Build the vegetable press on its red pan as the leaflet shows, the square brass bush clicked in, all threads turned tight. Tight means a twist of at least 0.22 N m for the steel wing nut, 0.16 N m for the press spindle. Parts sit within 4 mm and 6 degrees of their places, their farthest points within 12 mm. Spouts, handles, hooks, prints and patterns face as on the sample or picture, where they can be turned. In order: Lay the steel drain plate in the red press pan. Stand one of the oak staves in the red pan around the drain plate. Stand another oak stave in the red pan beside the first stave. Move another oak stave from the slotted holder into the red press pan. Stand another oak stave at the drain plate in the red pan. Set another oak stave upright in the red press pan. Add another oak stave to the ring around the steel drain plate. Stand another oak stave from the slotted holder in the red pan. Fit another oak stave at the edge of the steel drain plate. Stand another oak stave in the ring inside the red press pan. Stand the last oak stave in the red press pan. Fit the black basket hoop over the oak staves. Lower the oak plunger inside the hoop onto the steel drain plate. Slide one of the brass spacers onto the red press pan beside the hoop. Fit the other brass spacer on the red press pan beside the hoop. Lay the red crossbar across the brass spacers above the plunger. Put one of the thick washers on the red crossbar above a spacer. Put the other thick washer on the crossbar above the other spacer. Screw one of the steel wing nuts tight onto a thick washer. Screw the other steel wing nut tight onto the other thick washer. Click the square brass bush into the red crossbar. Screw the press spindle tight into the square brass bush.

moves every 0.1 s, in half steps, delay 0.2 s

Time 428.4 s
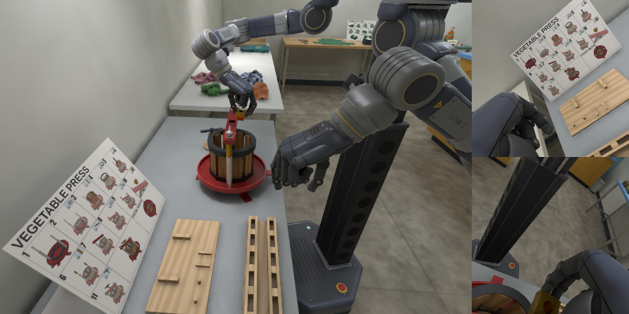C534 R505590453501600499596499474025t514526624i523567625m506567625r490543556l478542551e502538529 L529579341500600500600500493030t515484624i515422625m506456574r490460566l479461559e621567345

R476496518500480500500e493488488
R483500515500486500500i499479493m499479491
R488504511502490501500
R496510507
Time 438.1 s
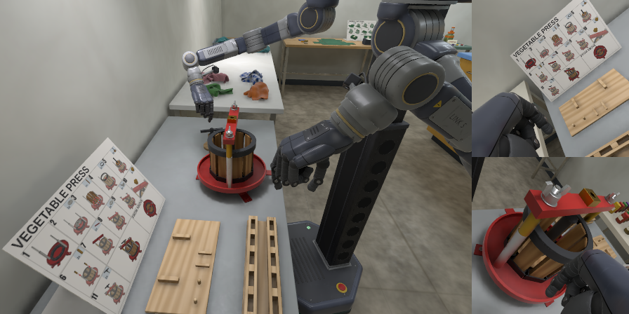C534 R470619500501600499545499411018t515523624i515569625m506543573r490540565l479539559e521550550 L529579342500600500600500493030t515484624i515422625m506456574r490460566l479461559e621567345

R506540557500530500500
R505534551502526501500
R505530547502522501500
R504524541502520501500
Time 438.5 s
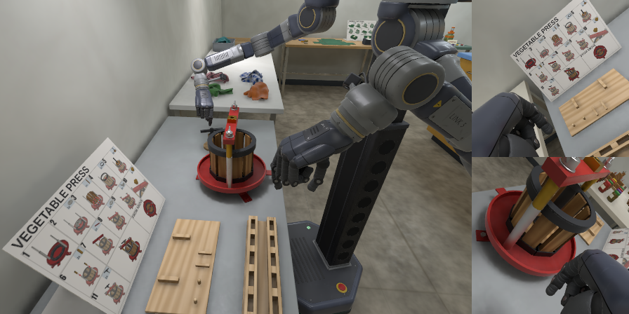C534 R471629513501600499522499402018t515524625i515571625m506544574r490540566l479539560e530554555 L529579342500600500600500493030t515484624i515422625m506456574r490460566l479461559e621567345

R506520535500518500500
R505516529500514500500
R505514522500510500500
R505510515502508501500
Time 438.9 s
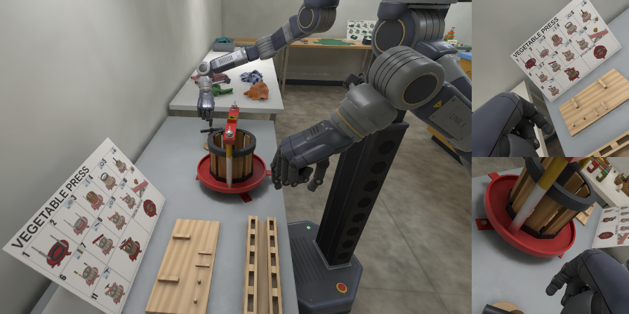C534 R471634521500600500507500400018t515524625i515571625m506544574r490540566l479539560e536558557 L529579342500600500600500493030t515484624i515422625m506456574r490460566l479461559e621567345

R504506512e504498505
R503502507500502500500e501496503
Re500498500
hold
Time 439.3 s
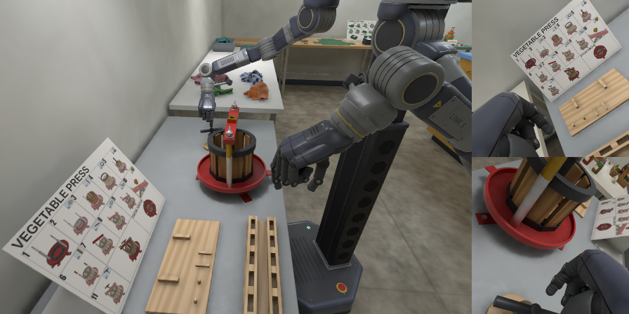C534 R472636525500600500502500400018t515524625i515571625m506544574r490540566l479539560e538559557 L529579342500600500600500493030t515484624i515422625m506456574r490460566l479461559e621567345

hold
hold
hold
R502498497
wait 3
